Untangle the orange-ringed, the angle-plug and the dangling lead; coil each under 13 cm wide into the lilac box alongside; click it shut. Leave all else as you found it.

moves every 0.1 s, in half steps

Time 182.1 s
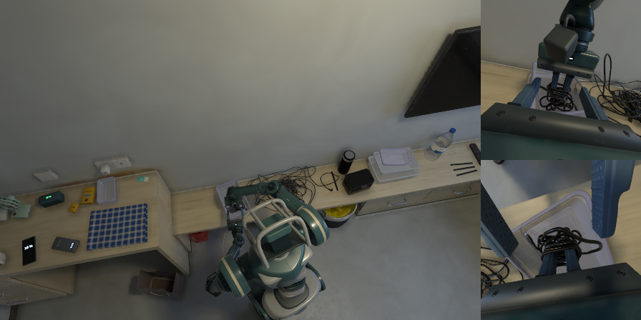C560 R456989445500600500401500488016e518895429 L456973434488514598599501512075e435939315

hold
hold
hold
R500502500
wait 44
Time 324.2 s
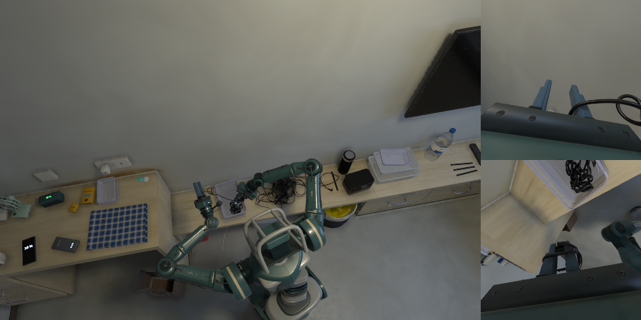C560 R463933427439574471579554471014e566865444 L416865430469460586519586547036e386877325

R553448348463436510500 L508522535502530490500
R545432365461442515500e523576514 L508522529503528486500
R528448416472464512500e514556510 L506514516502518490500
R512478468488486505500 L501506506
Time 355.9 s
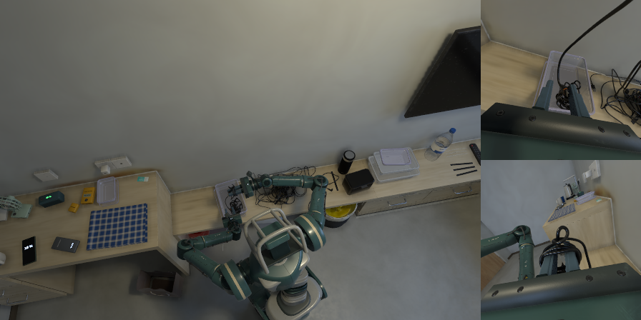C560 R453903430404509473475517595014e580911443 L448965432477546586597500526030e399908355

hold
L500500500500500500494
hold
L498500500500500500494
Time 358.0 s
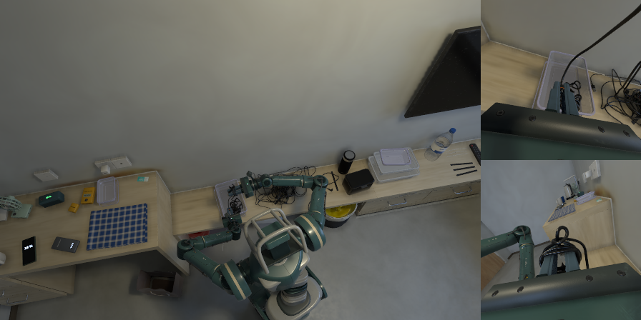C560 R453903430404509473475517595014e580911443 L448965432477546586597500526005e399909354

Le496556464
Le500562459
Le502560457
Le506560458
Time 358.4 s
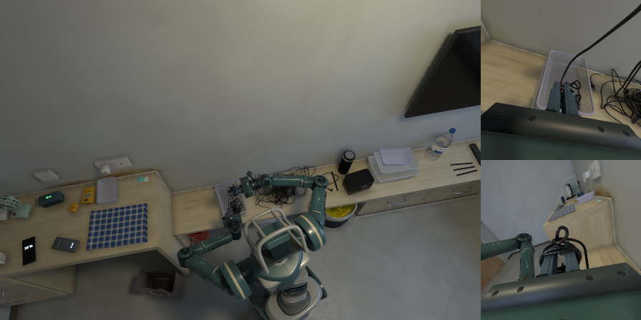C560 R453903430404509473475517595014e580911443 L448965432477546586597500526005e399921347

L500498500502500500500e512560460
L500498500e516558461
Le518556459
R491498520 L515490473504510499500
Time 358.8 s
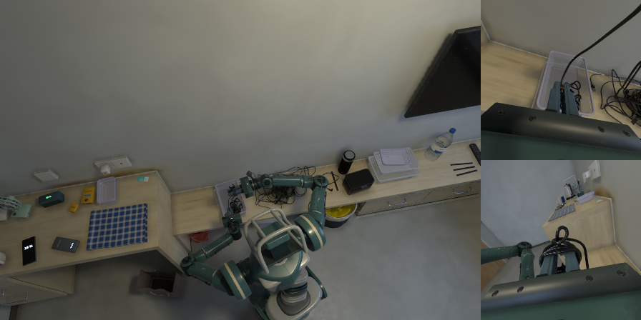C560 R453903430404509473475517595014e580911443 L448965432477546586597500526005e402933338

R480492547 L537474433511524497500
R473486559500496500500 L557450411520544495500
R472482555500494500500 L567428409527562490500
R476482548500494500500 L574408417534578488500
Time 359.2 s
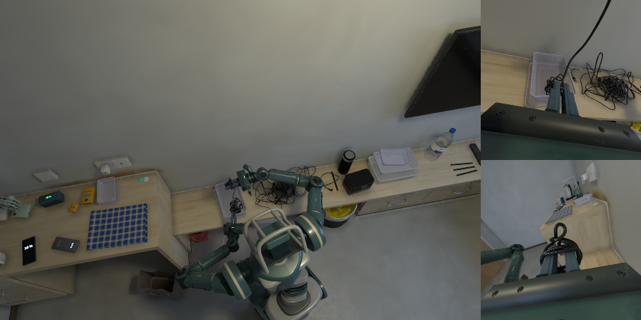C560 R449900441405509470472517594014e572914443 L458956416504535594600495497005e395930321

R481484537500496500500e468494507 L576396426536584486500
R483492529500496500500e472494506 L571386437536584488500e473436426
R486502523500494500500 L567380444536584488500
R491518520 L552382453529572491500
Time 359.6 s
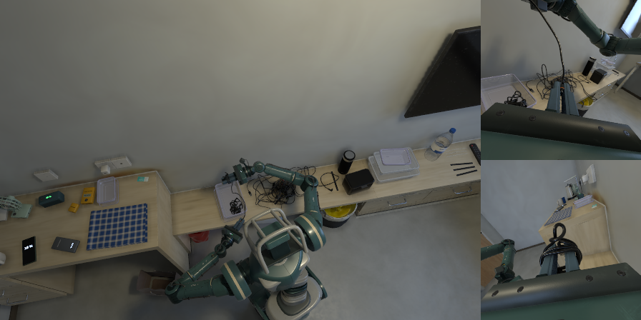C560 R445898447406509467468517593014e566914444 L473933403559509580580495441005e389918304

R494536515500496500500 L533390465520550495500
R500552510 L517394479513530497500
R503564503 L504402493507514498500
R509570496 L495410505
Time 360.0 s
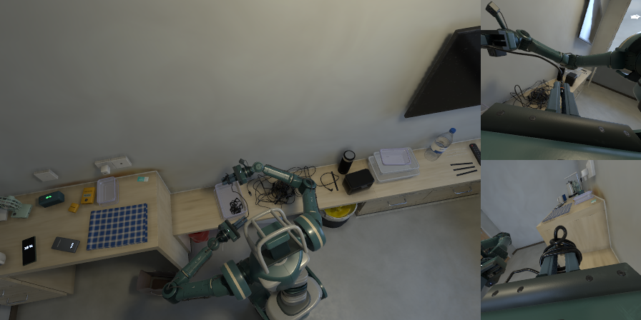C560 R445908449407509465467517593014e564920442 L477911398578501563563500422005e387911304

R513570489e518532484 L488414516
R515566479e523530483 L483420527
R517560471e525528481 L479426536e493458529
R520554462e529528480 L476434548e496468534
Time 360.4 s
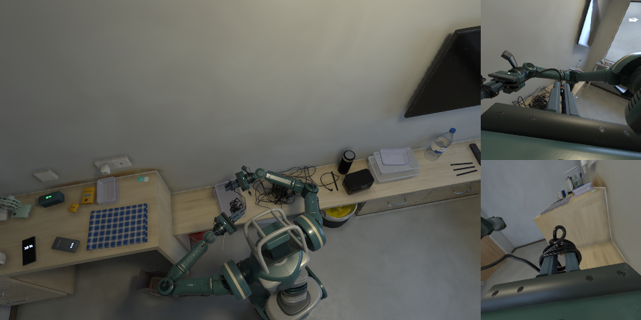C560 R447920446407509465467517593014e569927438 L474896401578500563563500422005e384899309

R521548456e531524481 L474442556e496474540
R522540452e533520481 L473454559e499482545
R523530448e533516483 L472464563500500500500e501490548
R524520444e534510486 L471476569
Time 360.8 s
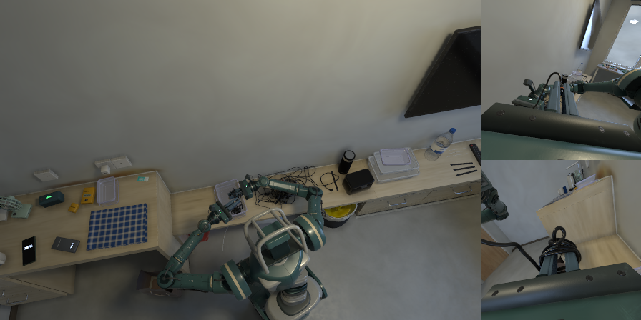C560 R452930436407509465467517593014e576931435 L468884414578500563563500422005e384895318

R522512442e533504490 L470484571
R517506455e525500492 L476492556
R510502478e513498497 L489498528
hold
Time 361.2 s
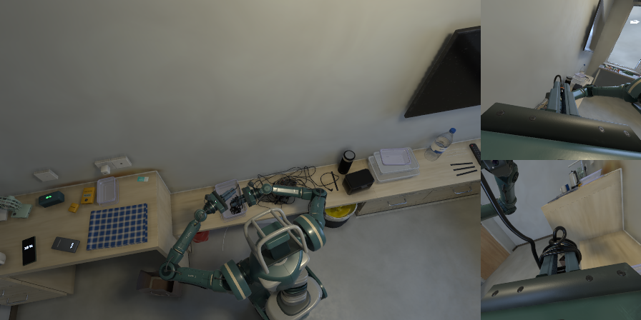C560 R456932427407509465467517593014e581932433 L464882425578500562562500422005e385896326

hold
hold
hold
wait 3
R506498483515498506500 L490510524
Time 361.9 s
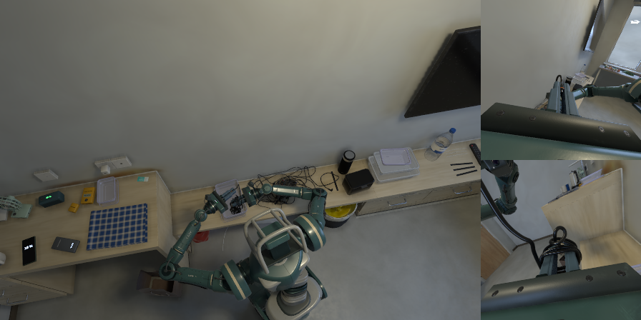C560 R456932427407509465467517593014e581932433 L464882425578500563563500422005e385896326

R514496468530496511500 L480520549500502500500
R516492461537496515500 L478530558
R513488462537496515500 L479534555500502500500
R510484465536498515500 L480540549
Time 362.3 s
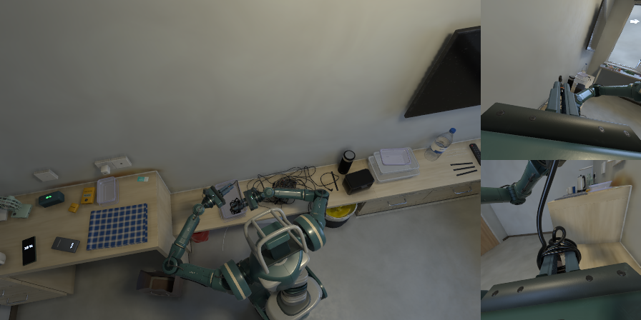C560 R458931420407509465464492593014e584932431 L460888436579501561561500421005e388901334

R509480471536496513500 L483546545500502500500
R508476475536496513500e509486506 L487550538
R505472479536496515500e506484508 L488552534500502498500
R504470484536496515500 L491554527
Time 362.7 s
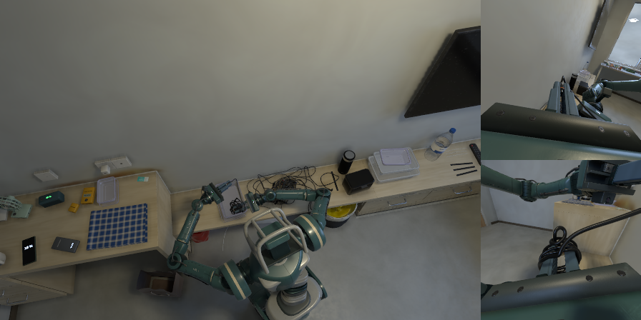C560 R460927415407509465464468588014e586930432 L457897443580501560560500420005e391908340

R502470490537496515500 L493556521500502500500
R499470494537496515500 L496556516
R498470500536496513500 L498556510500502500500
R495472503536496513500 L499554504500502500500
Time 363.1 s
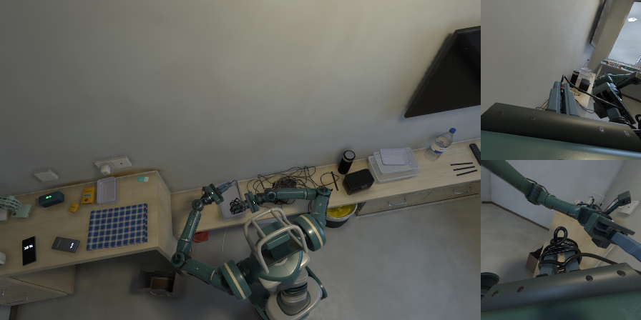C560 R460920413407509465467440572014e585928433 L455910448581500559559499419005e394915342

R494472507536498515500 L502552499
R493474513536498515500 L503550495500502502500
R492476517537496515500 L505548489500504500500
R491480520537496515500e486498507 L506546485500504500500
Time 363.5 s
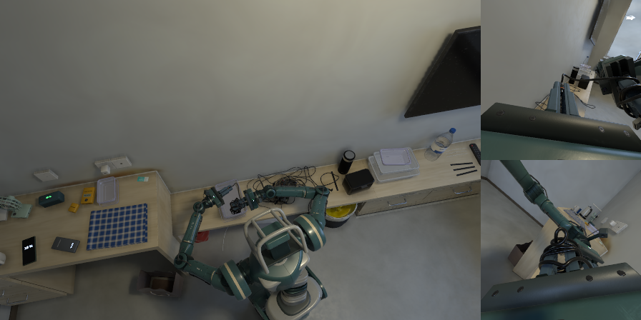C560 R459914415407509465473419553014e583928434 L456920447582500557557500418005e396921341

R490484522536496513500 L509540481
R490486524536496513500 L509536480500502500500
R488490526536496515500 L508532477500504500500
R490496526536498515500 L508526475
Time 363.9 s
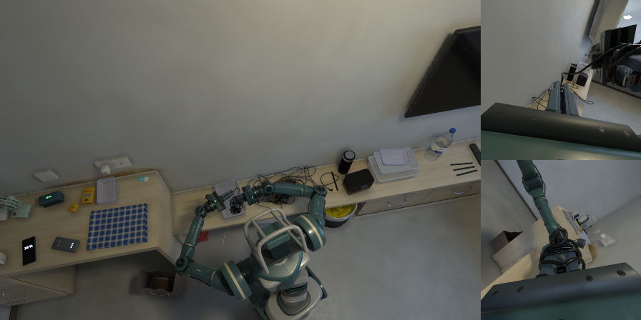C560 R456911420407509464480406529014e579929435 L458928442583500555555500417005e397925338

R490498526534498512500 L508520475
R494498517523498508500 L506512485500502500500
hold
L500500498
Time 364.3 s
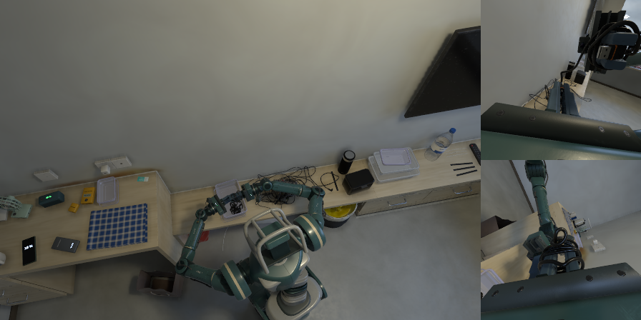C560 R455911424407509465485402512014e577930435 L459931439584500554554500416005e397927336

hold
R500500502 L500502498
R495500513503500503500 L504508493
R492502525509500504500 L507514487500502500500
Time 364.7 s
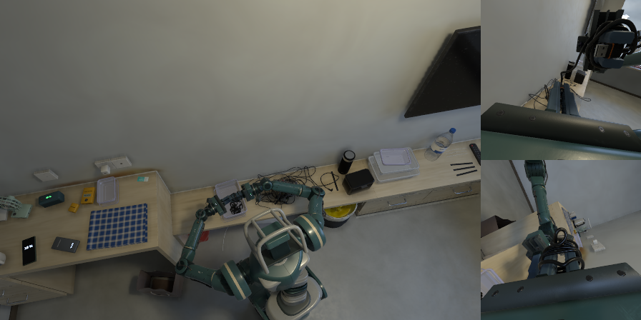C560 R455911425407509465486402512014e577931435 L459931438584500554554500416005e397927335

R491506531513498505500 L509514481
R490508533515498506500 L509510481500504500500
R488510532515498506500 L508506483
R490514533513500505500 L508506483500504500500
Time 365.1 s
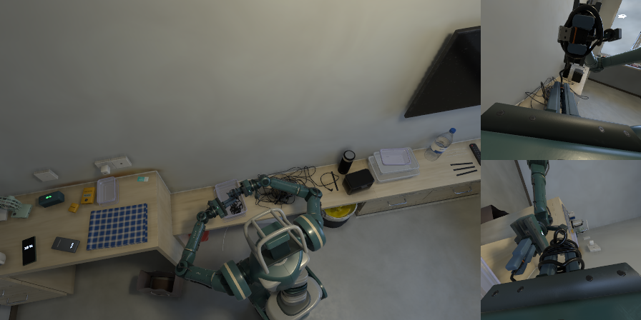C560 R453912431407509464490401501014e573933434 L461934435585500552552499415005e397928333

R491518531513500505500 L508502483500504502500
R493520527513500505500e490506498 L506498485
R494520525513498505500 L505494489500504500500
R494522525513498505500 L502494492
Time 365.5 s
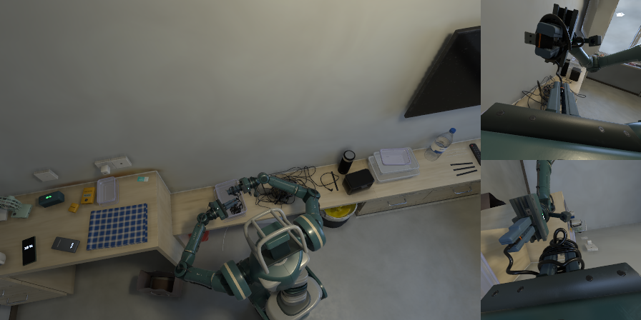C560 R451916437407509465494401492014e570935434 L462934432586501551551500414005e396928331

R494526523513500505500 L501490494500504500500
R495526521513500505500 L501488496
R498528518514498503500 L502488499500504500500
R498526516514498503500 L500488502
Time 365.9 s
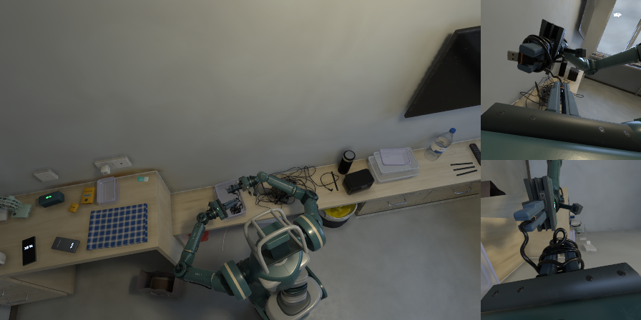C560 R450922442407509465497402482014e568938432 L462932431587501549549499413005e395926332

R499526514513500505500 L499488504502504500500
R499526512515500506500 L497488505
R500528510515498506500 L496488509500504498500
R500524508515498506500 L495488511500504498500
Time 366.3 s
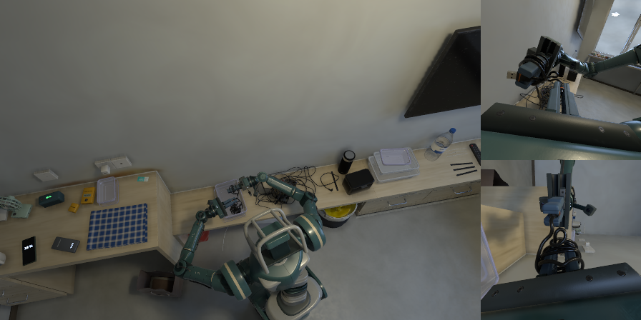C560 R450927444407509465501404473014e566940430 L461929433588501547547500412005e395925334

R499518504515496508500e469540466 L495490513
R502522507513498505500e447564438 L495490513500504500500
R504522507e457552446
Re483520477
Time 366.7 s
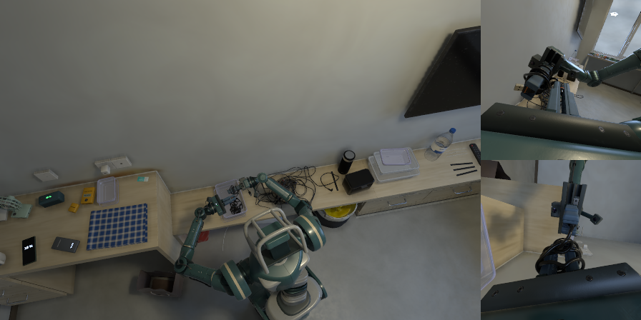C560 R450931445407508465505406466014e559949421 L461929435589502546546499411005e396924337

hold
R501506504
L500492498503502497519
L500494500
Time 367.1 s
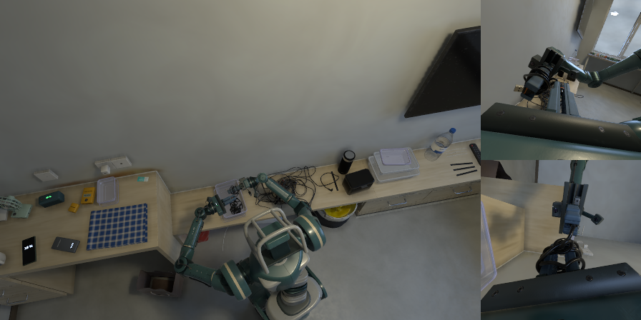C560 R450931445407509465504406465014e559950421 L461929436589501546546499411008e396924337

L500498502502502499500
L497506503
L499506504
L499504504
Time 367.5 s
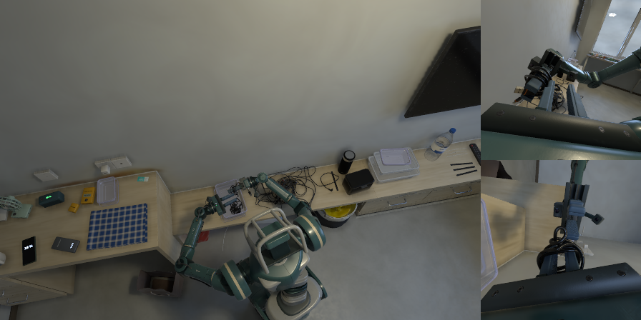C560 R450932445407509465504406465014e559950421 L460929436589500545545500411024e397925337

L496500499500500500516
L479498485
L460498472
L449498465
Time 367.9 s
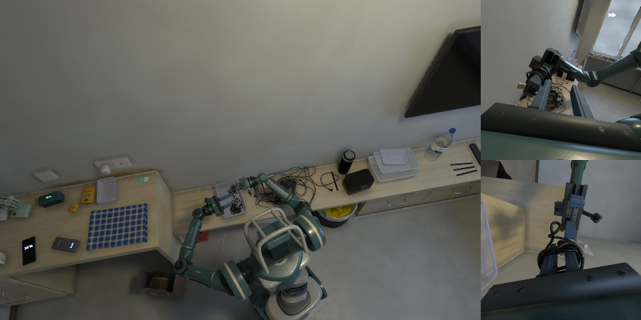C560 R450932445407509465504406465014e559950421 L456928433589500545545500411040e395924334

L447498463
L448496461
L451496464
L471498476
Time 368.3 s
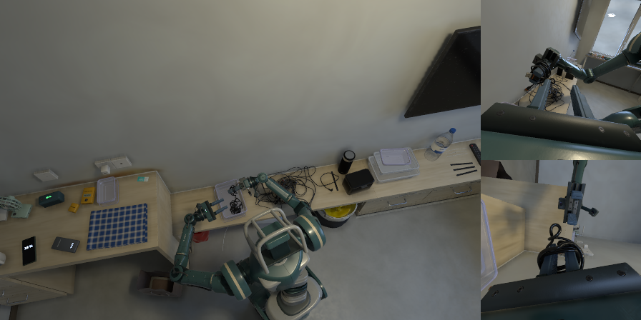C560 R450932445407509465504406465014e559950421 L445928425589501545545500411040e392922325

hold
hold
hold
hold
R499494494 L496514526501504496494
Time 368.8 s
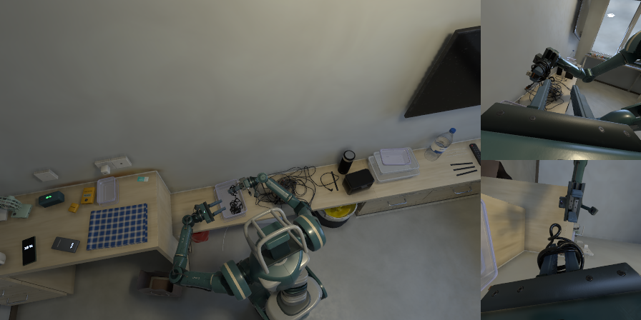C560 R450932445407509465504406465014e559950421 L444928424589500545545500411040e391922324

R499488487 L488526549501506494500
R499482479 L485526552503508495494
R497472470 L485516544503508495494
R495464462 L487508536503508495494
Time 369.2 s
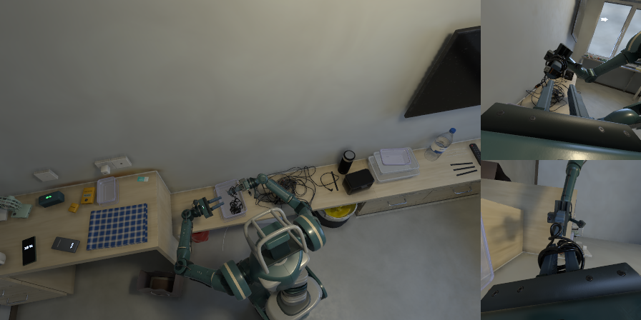C560 R450928441407509465504406465014e559950421 L441932434591496540540500408028e397925337

R496460458 L489502530501508494494
R496460456 L499492522501506494494
R494460455 L513482515501504496494
R496464458 L531474509502502499494
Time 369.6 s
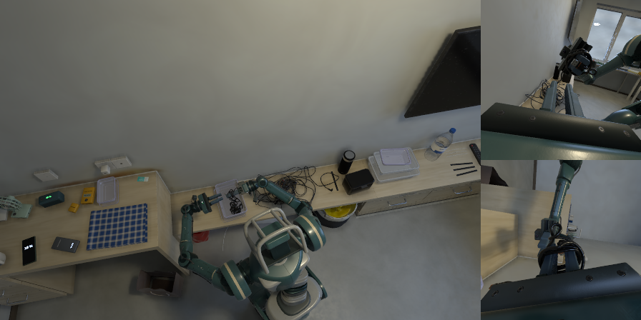C560 R449920432407509465504406465014e560949421 L441931439593492536536499407016e400925345

R496468464 L541470508502500500494
R498476475 L552474513500500500496
R498484483 L555480519498500500497
R500492492 L559488529500500500497
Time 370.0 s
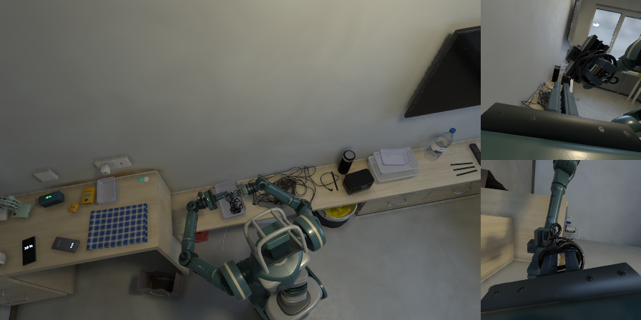C560 R448915426407509465504406465014e559949422 L451926441593492535535499406004e401924347

L555492530
L539492507501504494500
R500500500 L524490479503510488500
L515496463506510483500
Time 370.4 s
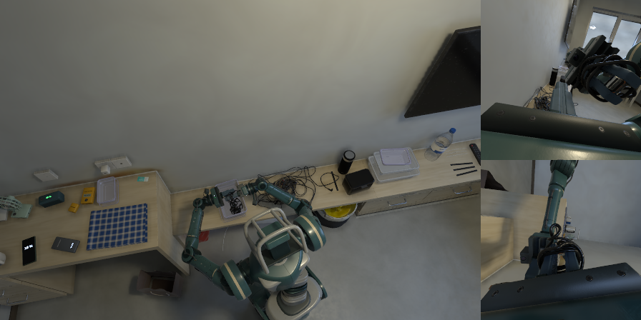C560 R448914426407509465504406465014e559949422 L460924443594488532532499405000e404926350

L514504460507508479500
L513510462508500477500
L515510463508494477500
L513502462507486481500
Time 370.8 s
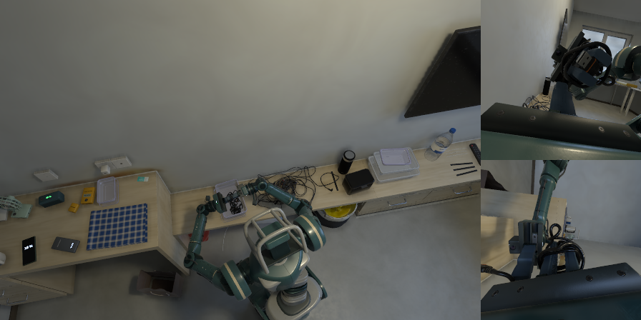C560 R448914426407509465504406465014e559949422 L463925436592474529530500405000e406934344

L513494464506480485500
L512482466504472493500
L509474469500468498500
L507468473496468507500
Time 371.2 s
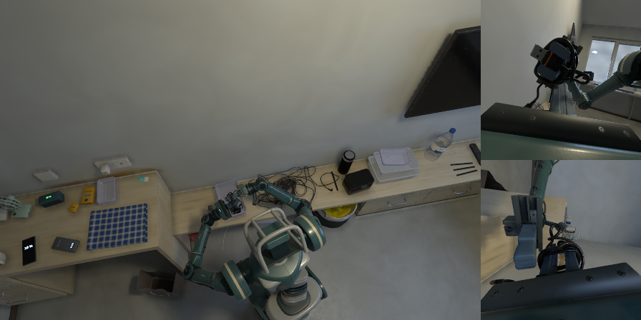C560 R448914426407509465504406465014e559949422 L466922428582465545548500412000e404940329

L505466479490470516500
L504462483482474524500
L504462484476480529500
L501460486476492533500
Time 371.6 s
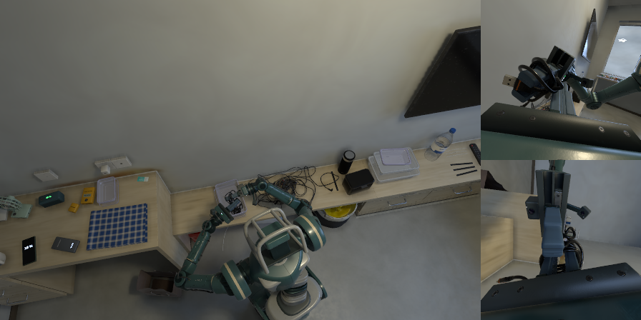C560 R448914426407509465504406465014e559949422 L467915424576484563564499423000e394928321

L501462488476500531500e446366510
L498476493483502519500
hold
L500500500
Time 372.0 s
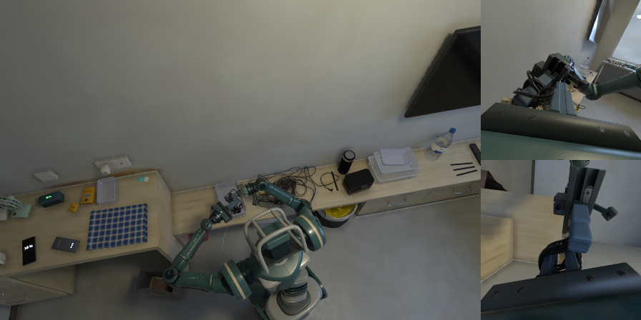C560 R448914426407509465504406465014e559949422 L466910422577503564564499423000e387910322

hold
hold
hold
L496522499
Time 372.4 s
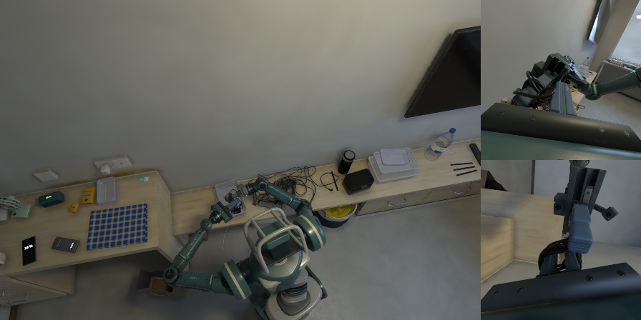C560 R448914426407509465504406465014e559949422 L467910422577503564564499423000e387910322

L492544498500500500520
L483556496
L474556496
L460556496
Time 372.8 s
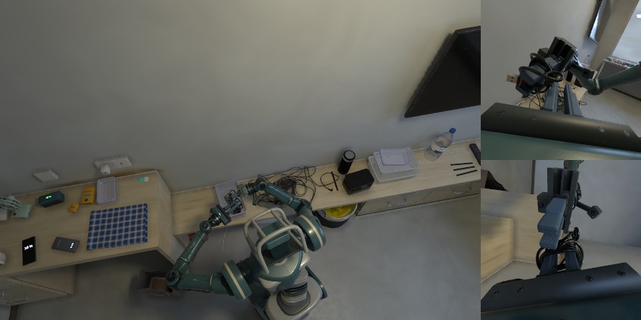C560 R448914426407509465504406465014e559949422 L463920422577502564564499423017e389917319

L451554498502500500523
L455544508511504505500
L462532520523508508500
L472522532531512509500
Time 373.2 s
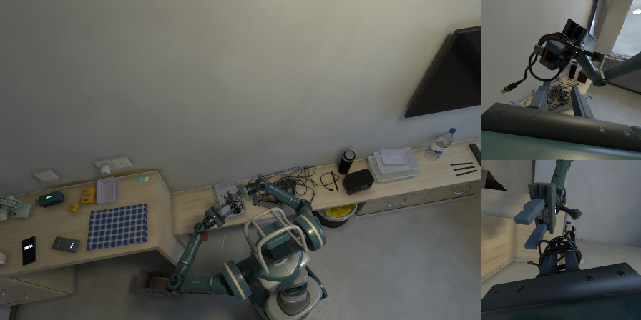C560 R448914426407509465504406465014e559949422 L455928422578501562562505422040e392924317

L475516537533514510500
L478514538534514512500
L479514534532512512500
L489508522519508507500
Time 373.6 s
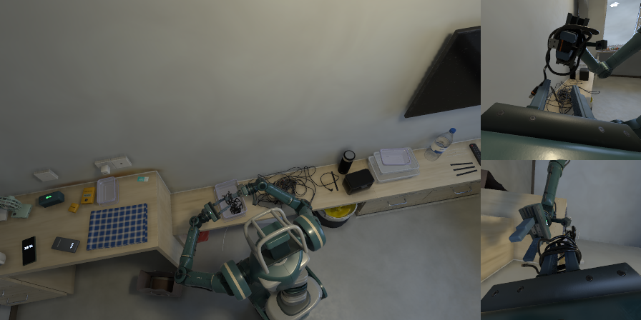C560 R448914426407509465504406465014e559949422 L450932430584493554553528420040e397931327

L496502509
hold
hold
hold
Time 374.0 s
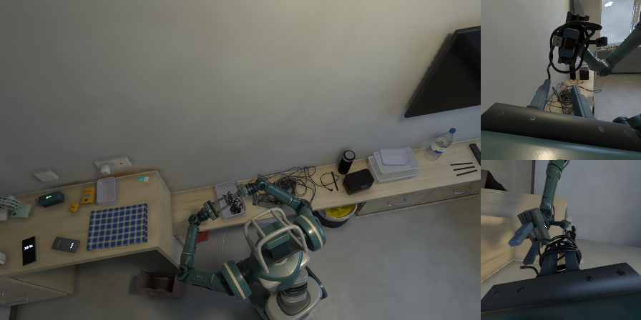C560 R448914426407509465504406465014e559949422 L449932432586492551551534421040e398931329

hold
hold
hold
hold
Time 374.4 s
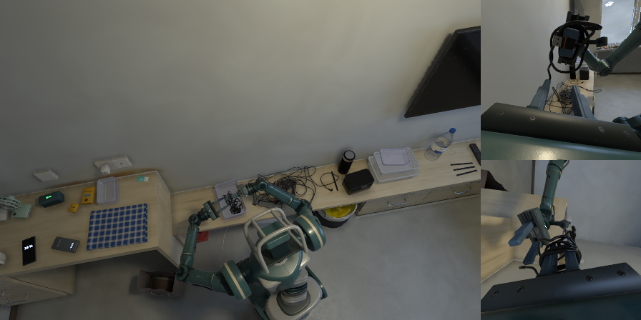C560 R448914426407509465504406465014e559949422 L449932432586492551551534421040e398931329

L481498491500500500496
L467496484
L465490493500500500496
L475484510
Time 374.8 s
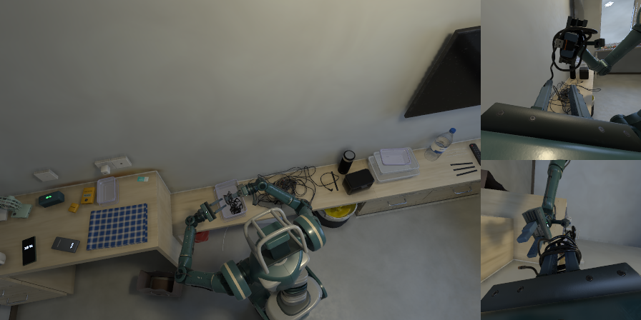C560 R448914426407509465504406465014e559949422 L444932430586492551551533421032e396930327

L489482522502500500496
L504484528
L518490527
L529494524
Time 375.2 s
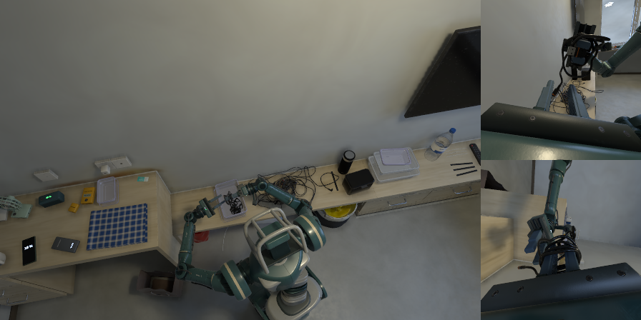C560 R448914426407509465504406465014e559949422 L444928435586492551551534421028e397929332

L534496521
L533496518500500500496
L521498513
L507500504500500500496
